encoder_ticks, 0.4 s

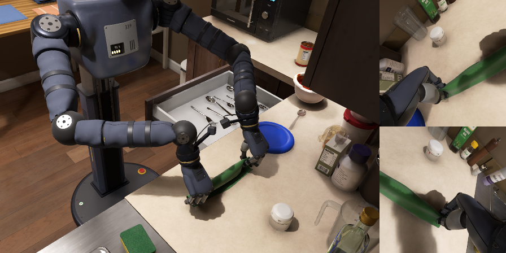R joints 64 19 -68 75 44 -79 49, 633 -80 947, -22 -1 -98, 98 1 -22, 0, tips 16 37 126, 22 52 126, 4 50 127, -13 47 122, -27 49 109. L joints 65 30 -71 80 49 -75 49, 630 148 946, -21 0 -98, -98 -2 21, 0, tips 14 -38 126, 22 -50 125, 4 -51 125, -12 -47 121, -28 -49 109. Torso joints 776. Base. Camera 1074 -555 1741, -56 54 -63, 65 76 7
2772,2269,1280,2899,2551,1148,2606,0,16,37,126,22,52,126,4,50,127,-13,47,122,-27,49,109,2788,2386,1241,2957,2609,1190,2607,0,14,-38,126,22,-50,125,4,-51,125,-12,-47,121,-28,-49,109,776,0,0,2048

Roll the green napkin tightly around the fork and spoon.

2835,2141,1307,2585,2678,1098,2428,0,17,58,118,20,41,122,5,42,123,-13,47,122,-27,49,109,2840,2260,1259,2666,2746,1114,2430,0,17,-58,119,20,-40,122,5,-48,124,-12,-47,122,-27,-49,109,776,0,0,2048
